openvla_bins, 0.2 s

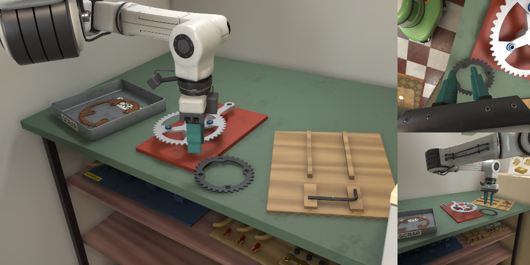R -6 22 956, 1 87 49, 16 -49 86, 29. Base. Camera 575, -9 -87 -48

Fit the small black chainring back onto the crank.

136 136 113 130 151 143 78 128 128 128
